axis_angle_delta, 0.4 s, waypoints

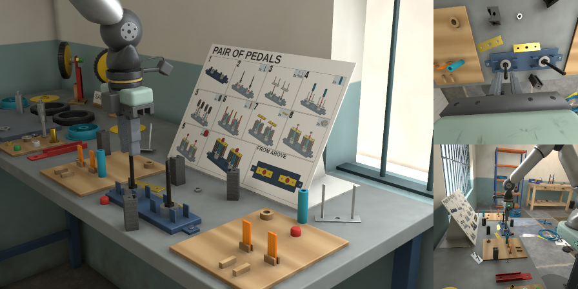R 487 -151 873, 1 0 -100, 0 -100 0, 18. Camera -54 -1015 1196, 63 71 -30, 75 -67 -1

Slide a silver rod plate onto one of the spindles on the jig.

position: 2.6 -3.9 2.7; rotation: 0.00 -0.52 -0.85 4.0
